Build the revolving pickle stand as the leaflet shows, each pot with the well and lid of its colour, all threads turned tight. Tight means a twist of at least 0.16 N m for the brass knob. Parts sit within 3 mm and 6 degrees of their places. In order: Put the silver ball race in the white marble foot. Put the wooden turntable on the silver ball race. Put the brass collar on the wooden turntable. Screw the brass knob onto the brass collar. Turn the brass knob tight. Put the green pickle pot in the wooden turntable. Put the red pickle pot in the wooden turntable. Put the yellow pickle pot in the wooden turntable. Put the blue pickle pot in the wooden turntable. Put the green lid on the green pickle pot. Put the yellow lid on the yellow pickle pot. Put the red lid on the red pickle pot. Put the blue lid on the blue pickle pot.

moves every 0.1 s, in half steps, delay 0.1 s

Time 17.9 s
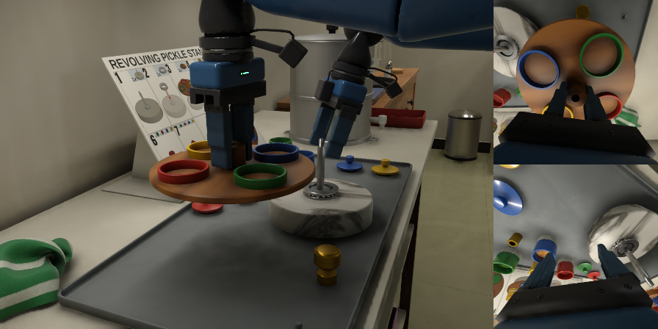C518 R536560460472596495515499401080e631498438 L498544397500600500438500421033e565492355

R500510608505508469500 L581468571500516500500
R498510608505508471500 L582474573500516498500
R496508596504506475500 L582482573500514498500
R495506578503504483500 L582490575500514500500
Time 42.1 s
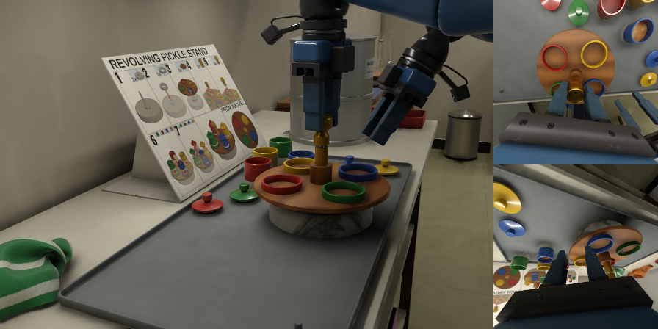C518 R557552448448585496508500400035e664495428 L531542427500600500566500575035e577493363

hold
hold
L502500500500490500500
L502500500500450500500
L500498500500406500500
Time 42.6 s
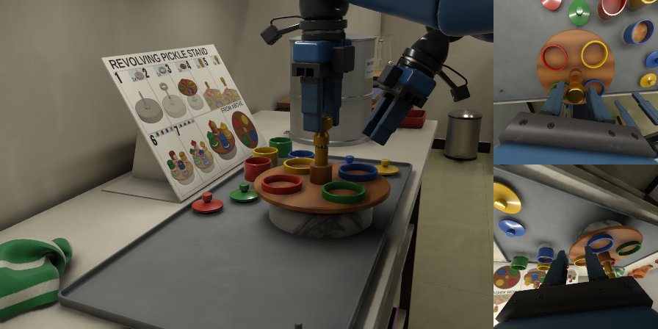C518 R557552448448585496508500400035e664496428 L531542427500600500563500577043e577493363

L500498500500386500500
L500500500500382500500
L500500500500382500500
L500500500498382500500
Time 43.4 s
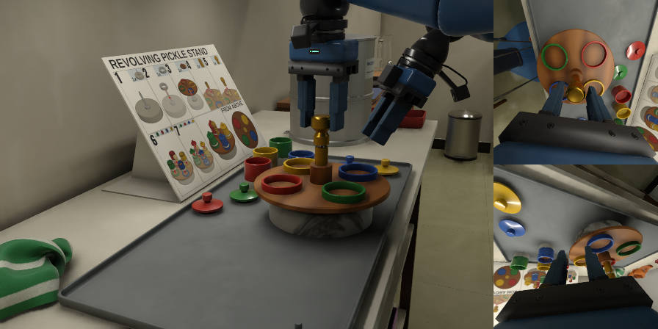C518 R557552448448585496508500400035e664496428 L531542427500600500416500554043e577493363

L500500500500382500500
L500500500500382500500
L500500500500384500500
L500500500500384500500
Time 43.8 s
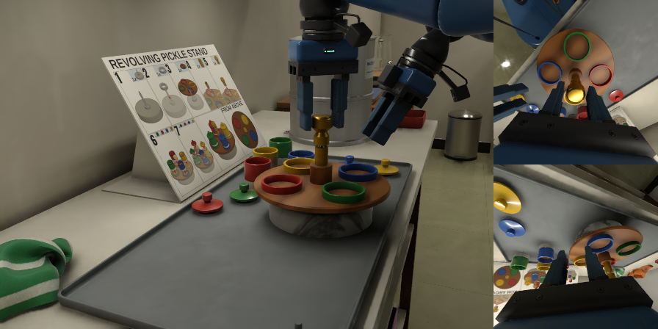C518 R557552448448585496508500400035e664496428 L531542427500600500402500479043e577493363

L502500500500382500500
L502498500500382500500
L500498500500382500500
L500500500500382500500
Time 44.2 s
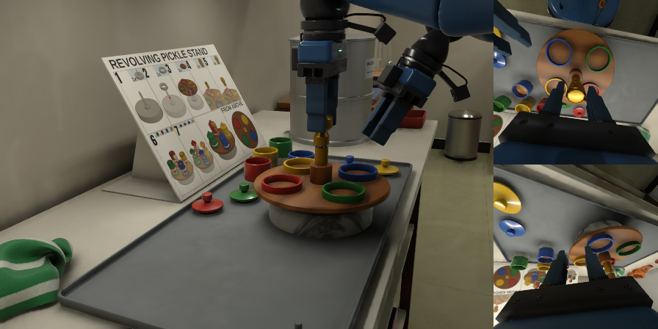C518 R557552448448585496508500400035e664496428 L531542427500600500466500406043e577493363

L500500500500382500500
L500500500500382500500
L500500500500382500500
L500500500500384500500
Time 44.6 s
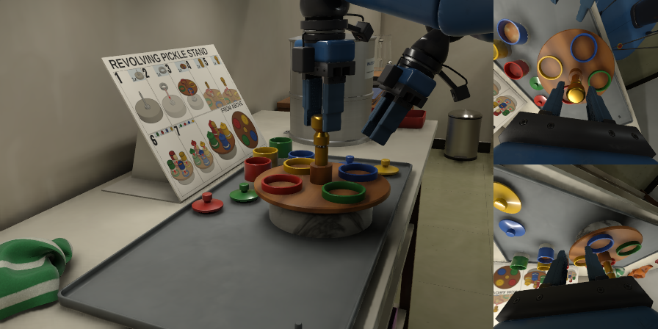C518 R557552448448585496508500400035e664495428 L531542427500600500552500415043e577493363

L500500500500384500500
L500498498500382500500
L500498498500382500500
L500500500500390500500
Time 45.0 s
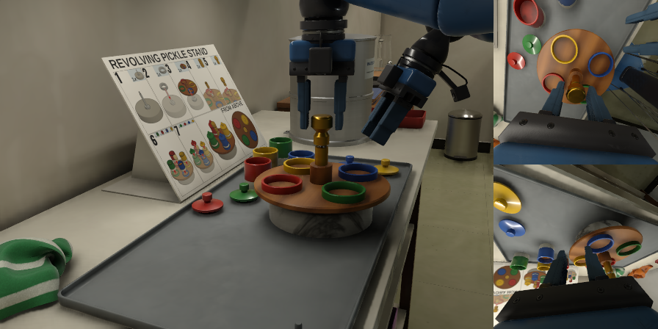C518 R557552448448585496508500400035e664496428 L531542427500600500599500487043e577493363

L500500500500432500500
L500500500500476500500
hold
hold
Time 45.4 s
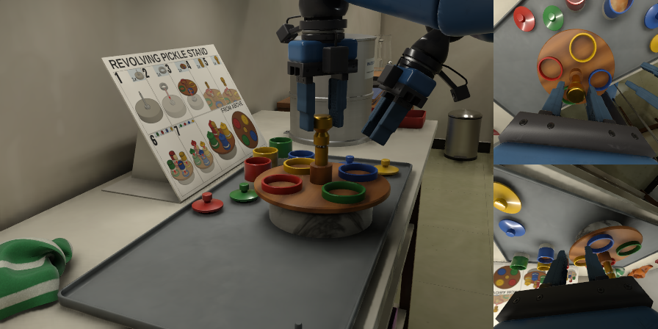C518 R557552448448585496508500400035e664496428 L531542427500600500592500539043e577493363

L502498500500502500480
hold
L500500500500500500500
hold
hold
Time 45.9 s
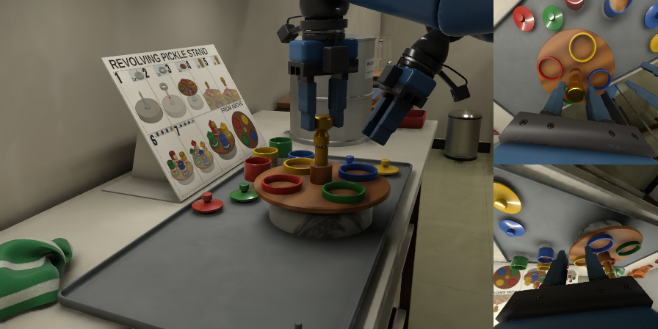C518 R557552448448585496508500400035e664496428 L531542426500600500592500538034e577493363

hold
L500500500500508500500
L500500500500550500500
L500500500500594500500
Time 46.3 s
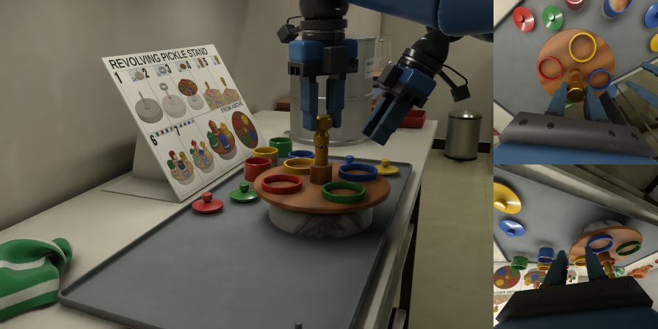C518 R557552448448585496508500400035e664495428 L531542426500600500593500536033e577493363

L500500500500612500500
L500500500500618500500
L500500500502618500500
L500500500502618500500
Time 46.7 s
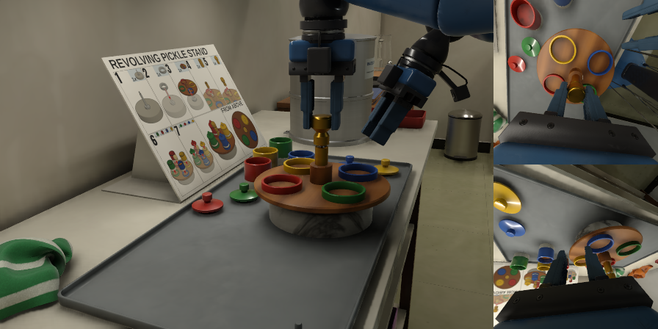C518 R557552448448585496508500400035e664496428 L531542426500600500595500470033e577493363

L500500500500618500500
L500500500500618500500
L500500500502618500500
L500500500502618500500
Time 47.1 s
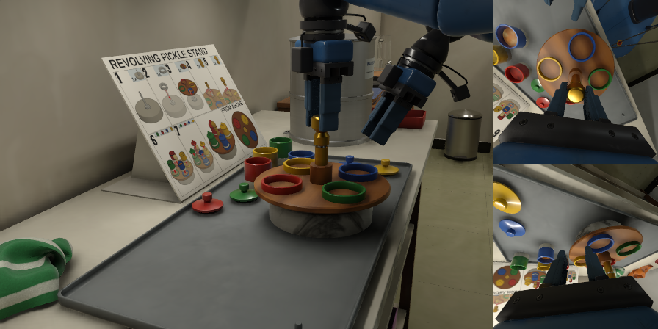C518 R557552448448585496508500400035e664496428 L531542427500600500536500407033e577493363

L500500500502618500500
L500500500502618500500
L500500500502618500500
L500500500502618500500
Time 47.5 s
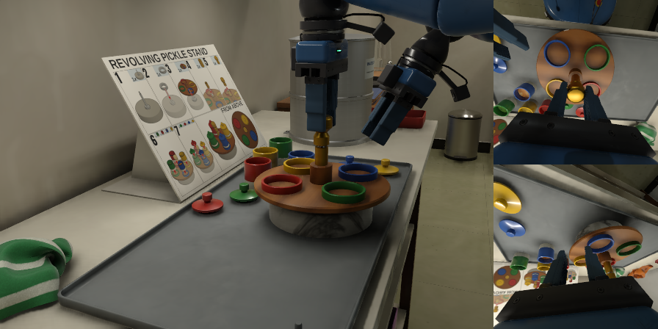C518 R557552449448585496508500400035e664496428 L531542427500600499440500420033e577493363

L500500500502618500500
L500500500502616498500
L500500500500616498500
L500500500500618498500
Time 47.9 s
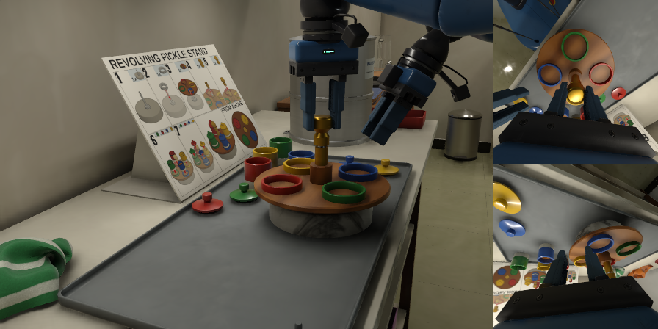C518 R557552448448585496508500400035e664496428 L531542427500600500400500496033e577493363

L500500500500618498500
L500500500500618498500
L500500500500618498500
L500500500500618498500
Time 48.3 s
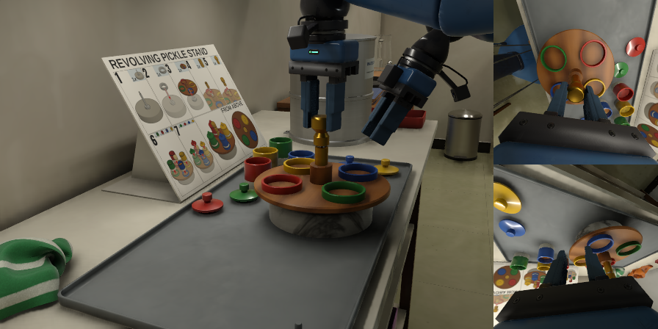C518 R557552448448585496508500400035e664496428 L531542427500600500435500576033e577493363

L500500500500618500500
L500500500500618500500
L500500500500618500500
L500500500500610500500
